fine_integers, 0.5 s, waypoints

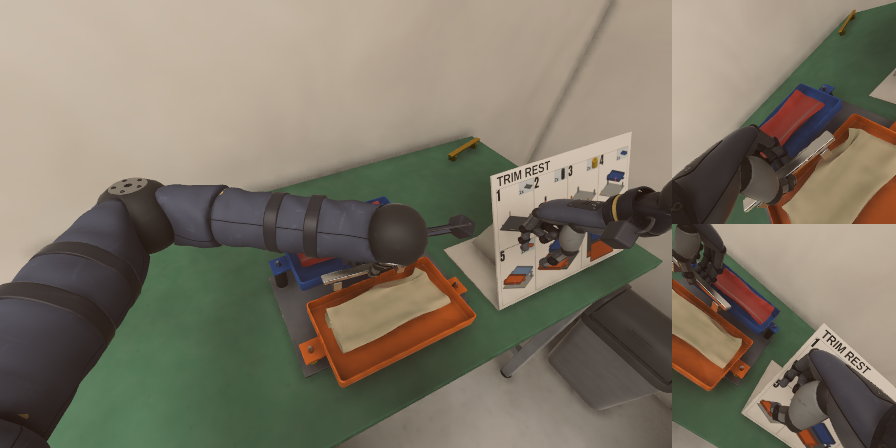R 501 -330 195, 0 1 -100, 87 50 0, 13, tips 15 27 124, 15 66 125, 6 43 74, -10 40 66, -21 39 60. L 481 -40 162, 0 0 -100, -97 -26 0, 13, tips 15 -32 124, 20 -61 126, 4 -60 125, -12 -58 122, -28 -57 109. Base. Head 3 45. Camera 132 4 616, 71 4 -71, 5 -100 0
50053,-33041,19520,-15676,-27197,-91,1281,1522,2703,12431,1532,6649,12537,639,4318,7432,-972,4003,6579,-2133,3899,5971,48116,-3993,16247,24907,-19100,62,1313,1531,-3247,12417,2040,-6103,12551,359,-6017,12468,-1214,-5777,12183,-2752,-5711,10896,0,0,0,529,7844

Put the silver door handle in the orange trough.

50064,-33054,19551,-15710,-27207,-68,1274,1541,2759,12446,1495,6671,12516,633,4328,7453,-977,4000,6589,-2073,3902,5907,45941,-8521,12025,26872,-16231,-11,10,1380,-4886,11890,2017,-5177,12233,402,-5669,12296,-1194,-5439,12079,-2736,-5786,10897,-4,-1,-3,534,7845
